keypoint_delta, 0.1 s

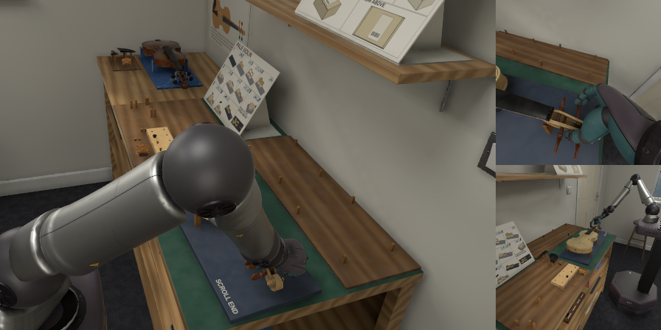R 119 703 737, -21 88 42, 93 4 37, 58, tips 14 10 125, 24 79 126, 6 88 125, -10 40 63, -21 39 57. Base. Camera 775, 4 52 86, 100 -8 0

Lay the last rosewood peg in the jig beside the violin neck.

R502500501485499494520500507t501490499i500516499m501501500r500501503l500500503 B500500500
